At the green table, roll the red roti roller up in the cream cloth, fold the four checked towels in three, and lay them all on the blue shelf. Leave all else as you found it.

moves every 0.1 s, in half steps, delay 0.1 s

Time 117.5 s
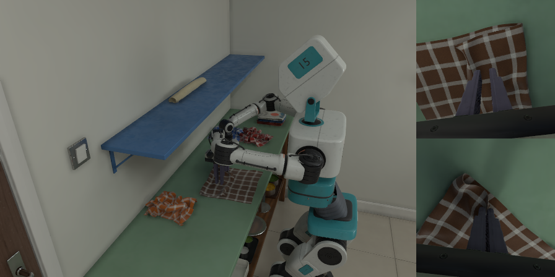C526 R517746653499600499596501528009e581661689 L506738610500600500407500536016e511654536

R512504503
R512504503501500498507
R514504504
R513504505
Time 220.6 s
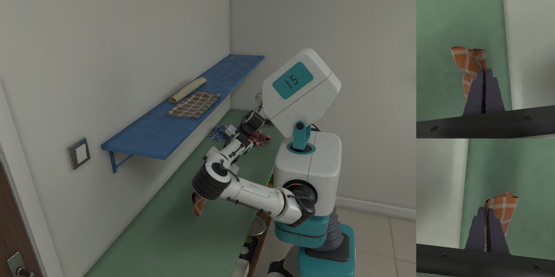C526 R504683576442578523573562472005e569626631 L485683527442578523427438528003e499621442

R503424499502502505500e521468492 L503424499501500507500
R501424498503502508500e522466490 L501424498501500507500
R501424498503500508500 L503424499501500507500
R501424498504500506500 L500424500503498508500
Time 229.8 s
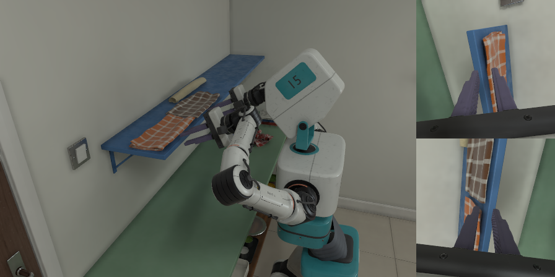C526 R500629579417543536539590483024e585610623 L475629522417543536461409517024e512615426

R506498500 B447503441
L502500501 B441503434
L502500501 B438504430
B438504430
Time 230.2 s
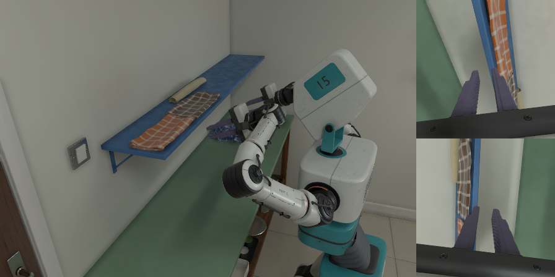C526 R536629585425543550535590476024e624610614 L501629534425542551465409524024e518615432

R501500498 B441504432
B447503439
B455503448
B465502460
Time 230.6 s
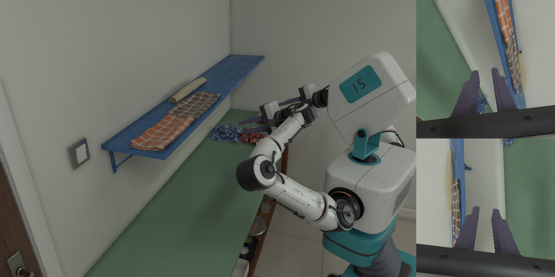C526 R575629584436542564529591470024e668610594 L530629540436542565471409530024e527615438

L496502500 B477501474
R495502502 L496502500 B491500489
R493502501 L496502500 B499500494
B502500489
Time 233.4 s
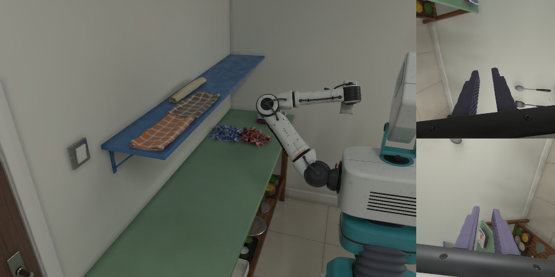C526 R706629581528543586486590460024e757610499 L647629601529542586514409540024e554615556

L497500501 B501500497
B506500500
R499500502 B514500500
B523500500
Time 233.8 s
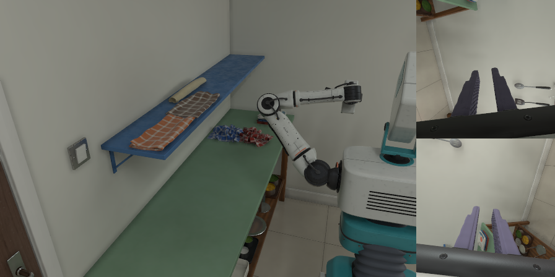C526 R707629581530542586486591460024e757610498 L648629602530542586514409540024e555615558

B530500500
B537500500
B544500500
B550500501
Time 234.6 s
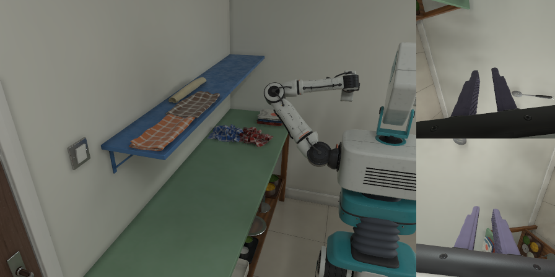C526 R720629619529543586486590460024e769610532 L660629639530542586514409540024e567615592

B569500501
B571500501
B571500501
B570500501
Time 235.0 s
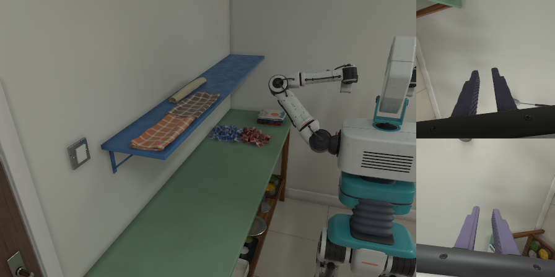C526 R729629648529543586486590460024e778610561 L670629668530542586514409540024e576615620

B569500501
B567500501
B564501500
B560500500
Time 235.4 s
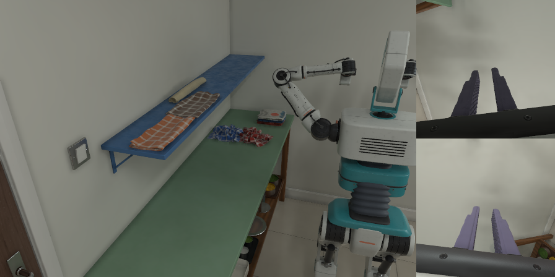C526 R739629677529543586486590460024e788610590 L679629697529542586514409540024e586615649

B556500501
B550500501
B544500500
B538500500
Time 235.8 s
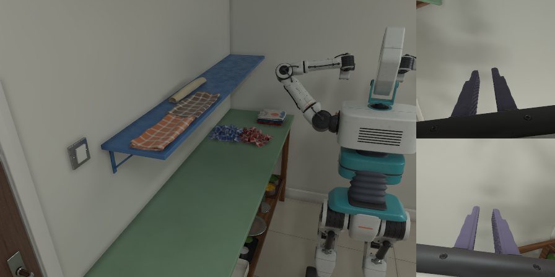C526 R746629699529543586486590460024e796610614 L687629719529542586514409540024e593615672

B531500501
B523500501
B516500500
B508500500
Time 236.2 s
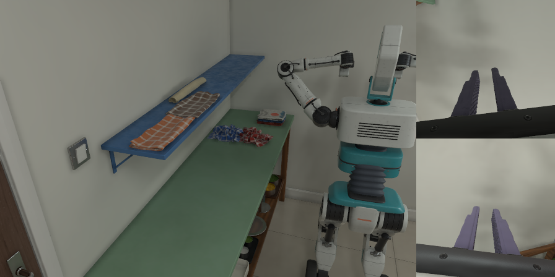C526 R750629711529543586486590460024e800610627 L690629731529542586514409540024e598615686

B503500502
B503500509
B507500518
B511500527
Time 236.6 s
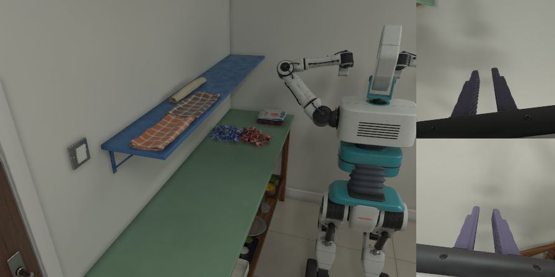C526 R748629713527542586487591460024e801610631 L689629732528542586513409540024e598615687

R498502504 B515501535
B519501543
L497500501 B522501551
B524501558
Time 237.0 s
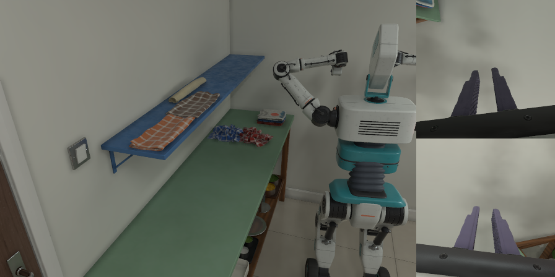C526 R737629727517543589492590458024e799610648 L676629739518542589508409541024e592615683

B526501563
L498500499 B528502568
R497500501 B530502573
B532502577
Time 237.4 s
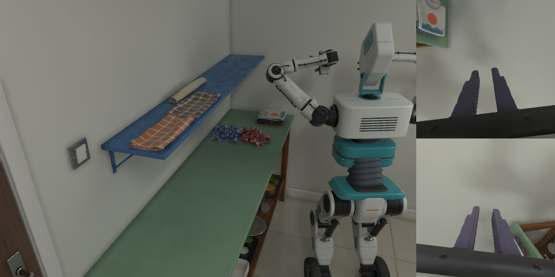C526 R716629745499543590500590457024e792610679 L653629745500542591500409542024e582616674

L498500499 B533502580
B533503581
L498500499 B533503581
B533503581
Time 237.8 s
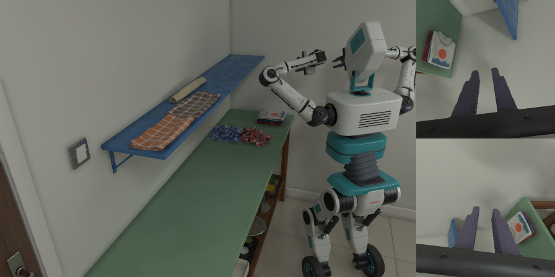C526 R684629762477543588510590459024e774610716 L623629746478542588490409541024e571616660

B533502580
B532502577
B530502573
B528502569
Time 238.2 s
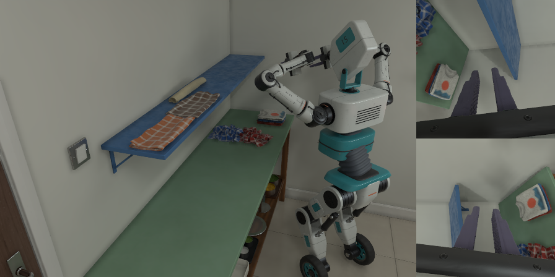C526 R650629770457543580520590462024e749610747 L595629740457542580480409537024e565616644

B526502564
B524501558
L502500501 B521501551
B518501544
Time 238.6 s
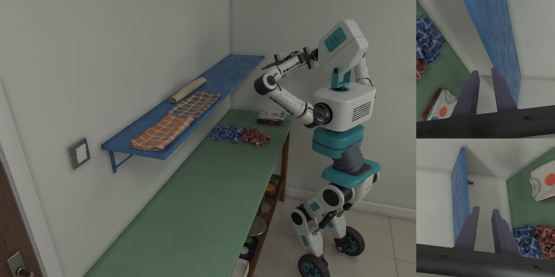C526 R623629771443543570527590467024e722610768 L574629731443542571473409533024e563616630

R503500499 B515500536
L500500500 B512500528
R504500502 B508500519
B504500510
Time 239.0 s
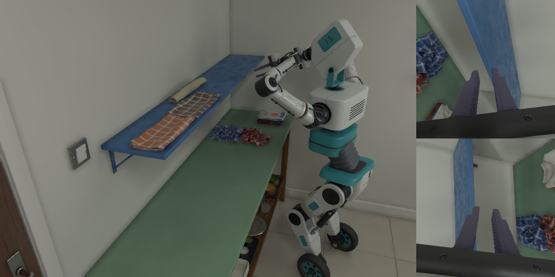C526 R608629769436543564530590470024e706610777 L564629725436542564470409530024e563616623

R503498499 L502498501
B500500501
B501500502
B502500505
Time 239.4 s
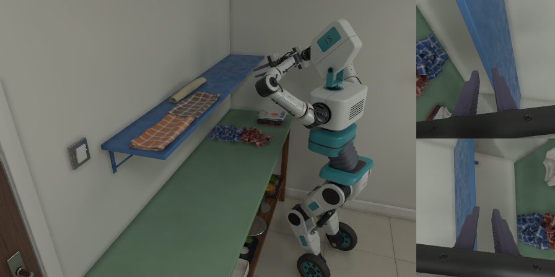C526 R607629768435543563530590470024e703610778 L563629724435542564470409530024e563615622

B503500506
B503500508
B504500509
B504500510
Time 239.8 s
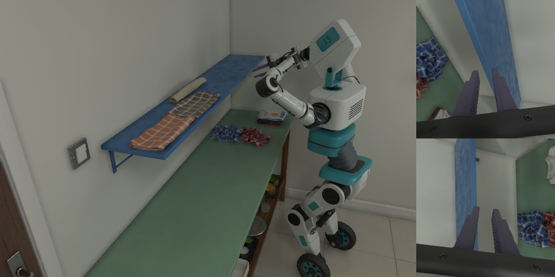C526 R604629768434543562531590471024e701610780 L561629722434542562469409529024e563615621

B505500511
B505500512
B506500514
B506500515
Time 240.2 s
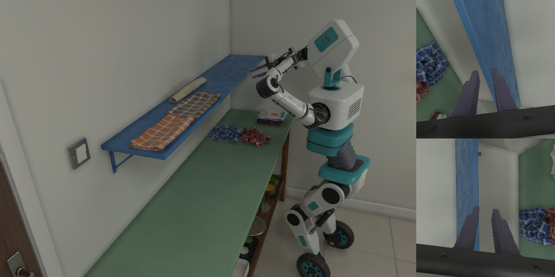C526 R599629767432543559532590472024e696610782 L558629720432542560468409528024e563615618

B506500515
B506500516
B507500516
B507500517
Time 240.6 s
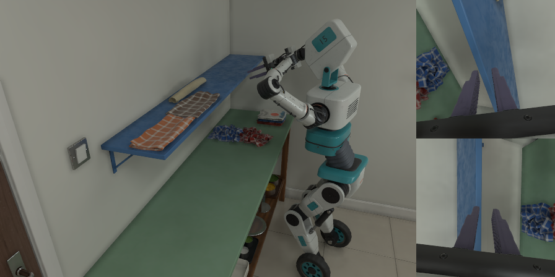C526 R592629765429543556533590473024e688610785 L553629716429542557467409526024e564615615

B507500517
B507501518
R500500500 B508501518
B507500517
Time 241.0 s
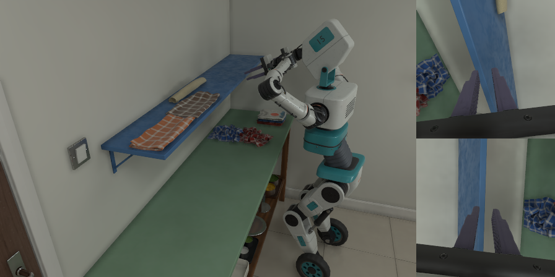C526 R585629762426543552535590475024e680610787 L549629712426542553466409524024e565615611

B507500517
L502500501 B507500517
B507500517
B506500516
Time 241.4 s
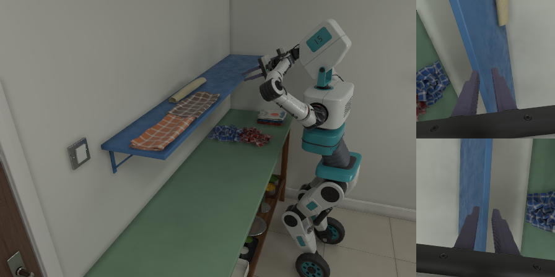C526 R578629760423543548536590477024e671610789 L544629707424542549464409523024e565615608

B506500515
B506500514
B506500513
B505500512
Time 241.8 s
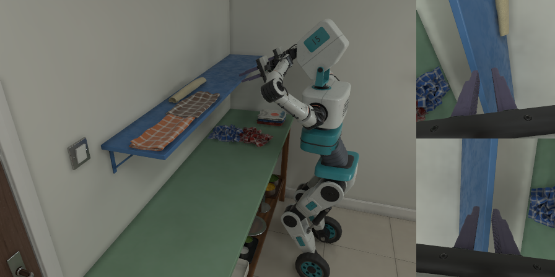C526 R572629757421543545537590479024e664610791 L541629703421542545463409521024e566615604

B504500511
B504500510
B504500508
B503500507
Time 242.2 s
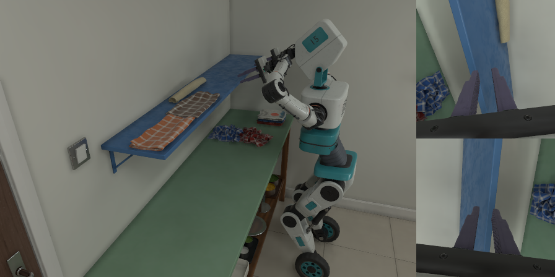C526 R568629755420543542538590480024e658610792 L538629700420542543463409520024e567615602

B502500506
B502500504
B501500502
hold
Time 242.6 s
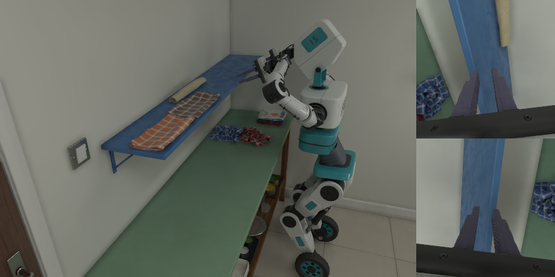C526 R566629754419543541538590480024e655610792 L537629699419542541462409519024e568615601

hold
hold
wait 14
B500500501
B497500510
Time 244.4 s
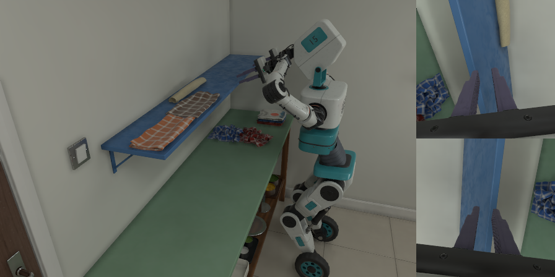C526 R566629754419543541538590480024e655610792 L537629699419542541462409519024e568615601

B492500526
B487499543
R500498496 L502498494 B484499553
B483499554
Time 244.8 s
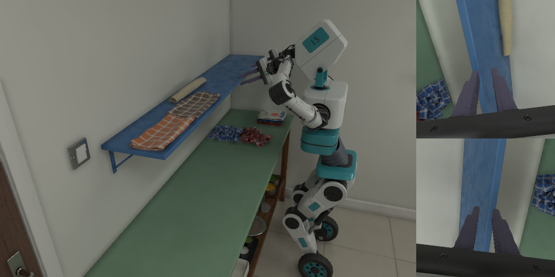C526 R563629746417543535539590483024e649610791 L539629689417542535461409517024e576615593

B486500544
R502500501 B492500526
hold
R498502504 L496502505
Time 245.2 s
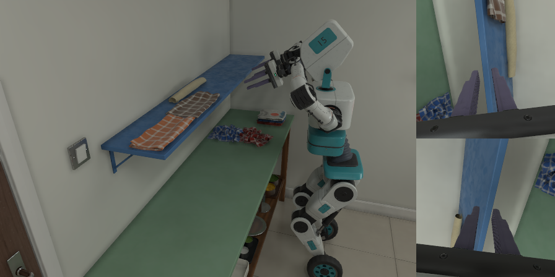C526 R561629730413542524541591489024e640610786 L545629670413542524460409511024e594616580

hold
hold
hold
R507520505499502493526 L505520509499502493526
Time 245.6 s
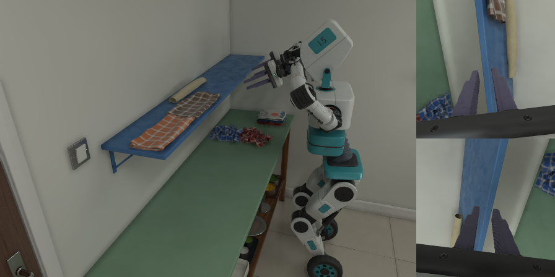C526 R561629731413543524541590488024e640610786 L544629670413542524459409511024e593615581

R514544513497504486500 L511544520495504485500
R521564518495506481500 L514564530495504481500
R525574519492506477500 L516574535494506478500
R526582520493508475500 L520580539491508475500e478500532
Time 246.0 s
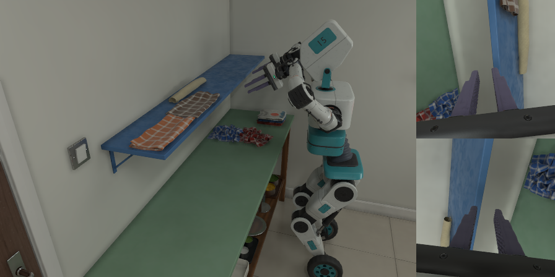C526 R564637733417551525548586485043e640612787 L546637674417551525452414514034e591616584

R526584522493508475500 L521584542491508475500e476500536
R523584523490506476500 L521584544490508476500e472504540
R523582523490506476500 L519582547492508477500e471508544
R523582523492506477500e500526522 L518580549492508477500e469510548
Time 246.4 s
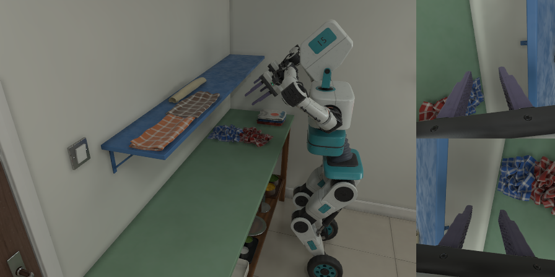C526 R569655737429566525562575477050e639618792 L550655683429566525438425523050e585616592

R521580522492506477500e501526522 L518580549492510479500e468514550
R521580522492506479500 L519580547492510479500e468518550
R521578522492506479500 L518580549492510479500e470522550
R523578523492506477500 L521580548492510479500e471524553
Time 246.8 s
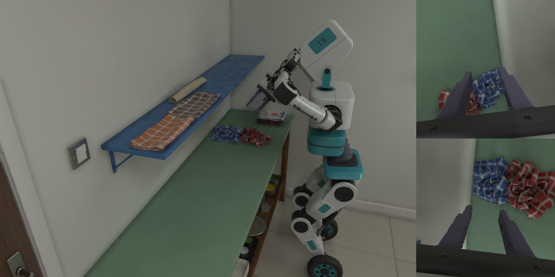C526 R574673742442578524572563470050e639624797 L555673694443578525429438532050e579619603

R525580524492506477500 L523578549492512479500e472528551
R528580521490506478500 L524578547490514478500e472534551
R531580520490508478500 L524580547490516478500e474538552
R533578520490508476500 L524580547490518478500e477540555
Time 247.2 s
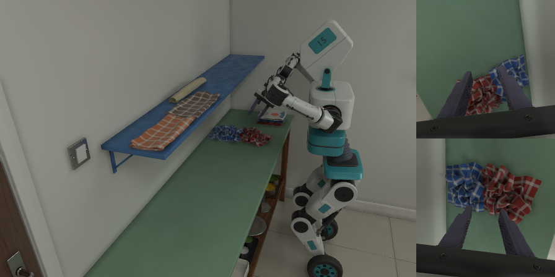C526 R579691747457588520580548463050e640632802 L559690704459588522423453543050e573625616

R533578520489508476500 L524578545487520479500e479544559
R533578520488508477500 L525578543485518479500e484546563
R530576517488508477500 L523576544485516479500e490546565
R525574513486508477500 L521574542484516480500
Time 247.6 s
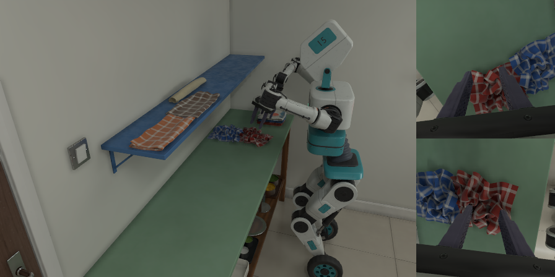C526 R587708751474596514584530454050e642641806 L565708714477596517423471557050e568634629

R522572509486508477500 L521572537484514480500
R520564509487506479500 L518564534486512481500
R517554507488504482500 L514554528487510484500
R511542505491502485500 L510542522489506489500
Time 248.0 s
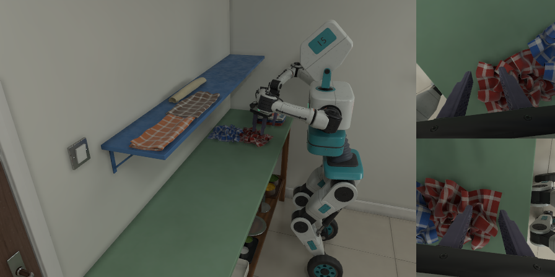C526 R592724754491600505584510447050e644650809 L569724722493600506427491568050e568645644

R507530503494502489500 L507530514492504492500
R504514500 L504516506495502496500
hold
hold
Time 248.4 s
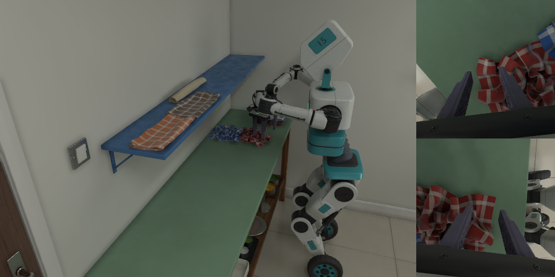C526 R593730754500600500584500446050e643653809 L571730726500600500429500571050e570652652

hold
hold
hold
R497508501500500500497 L501506498505504504464
R497514503 L503514497509506508500
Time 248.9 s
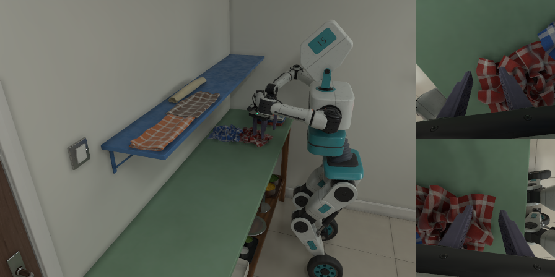C526 R593730754500600500584500446050e643653809 L571730726500600500429500571050e570651652

R496520505 L504520495511508509500e491494475
R496524505 L507524494513510510500
R494528504 L507528494511508509500
R495528502 L506530496508506508500
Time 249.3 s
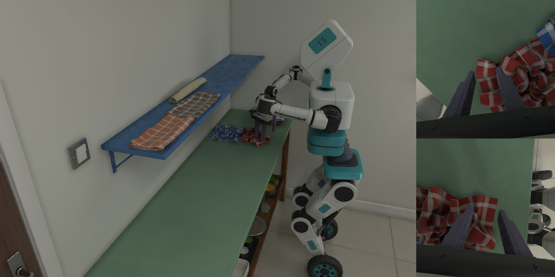C526 R593734755500600500584500446047e643655809 L572734725493599508434489575029e568651646

R497526503 L503530499
R497526501e494502498 L501530498
R497524501 L500528500
R497520501 L500524500
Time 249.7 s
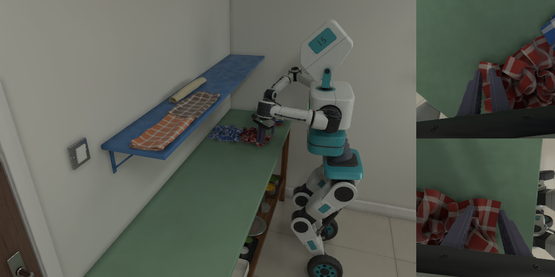C526 R592740756500600500584500446047e642656809 L573741724490599512437484576014e567654645

R500516500498500499500 L500520500
R500512500 L500514500500500500506
L500508500
R500502500 L500502500502500501513
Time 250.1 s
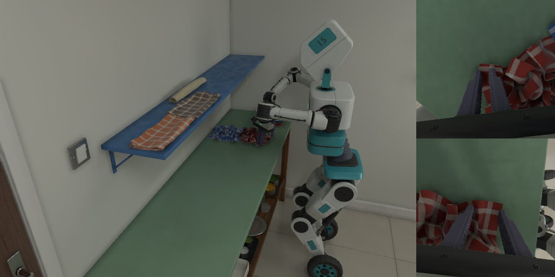C526 R591744756500600499584499446047e641658809 L573745724490599512437485576014e567656646

R500502500 L502500496
R500504500 L502500494500500500510
L504500495
R500502500 L507500494498500499507
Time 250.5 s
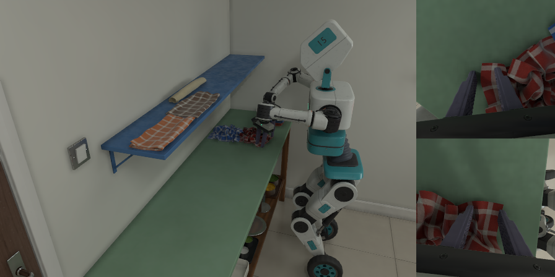C526 R591745756500600499584500446047e641658809 L573745724490599513437484576034e567656645

R500502500 L508500492
L506500492497500497507
R500502500 L505500493495500496500
L504500495497500497506
